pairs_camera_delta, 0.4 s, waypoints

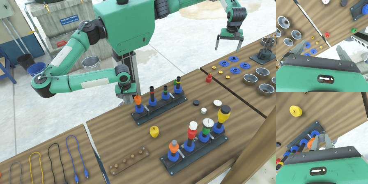R -54 53 1022, 11 69 72, -99 9 6, 21. L 543 -265 1092, 11 69 72, -95 -15 29, 108. Base. Camera 983, -11 -68 -72

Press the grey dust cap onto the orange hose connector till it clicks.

R: position x=+42 y=-75 z=-19 rotation rx=+0.1 ry=+0.0 rz=-0.1 grip=-9 | L: position x=+1 y=+0 z=+0 | base forward=+0 left=+0 turn_left=+0.0
